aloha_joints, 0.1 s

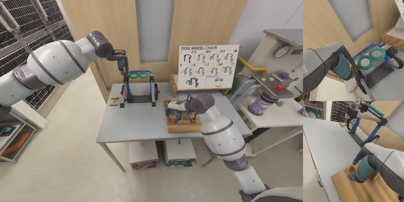R joints 17 28 -12 124 43 -84 -3, 529 -153 934, -5 8 -100, 81 58 1, 21, tips 21 29 153, 23 87 155, 9 54 93. L joints 82 45 -69 102 55 -69 47, 762 133 1133, 2 -9 -100, -98 18 -4, 10, tips 20 -36 153, 24 -78 154, 9 -56 79. Torso joints 556. Head -3 47. Camera 124 -4 1536, 68 -3 -73, -5 -100 0
[1.430, 0.785, -1.200, 1.787, 0.958, -1.213, 0.828, 0.09, 0.020, -0.036, 0.153, 0.024, -0.078, 0.154, 0.009, -0.056, 0.079, 0.298, 0.493, -0.217, 2.166, 0.742, -1.461, -0.047, 0.18, 0.021, 0.029, 0.153, 0.023, 0.087, 0.155, 0.009, 0.054, 0.093, 0.556, -0.051, 0.820]

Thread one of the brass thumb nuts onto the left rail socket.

[1.430, 0.785, -1.200, 1.788, 0.958, -1.212, 0.829, 0.09, 0.020, -0.035, 0.153, 0.023, -0.079, 0.154, 0.009, -0.055, 0.079, 0.297, 0.487, -0.226, 2.136, 0.734, -1.435, -0.064, 0.17, 0.022, 0.029, 0.153, 0.022, 0.087, 0.155, 0.009, 0.054, 0.093, 0.556, -0.050, 0.819]
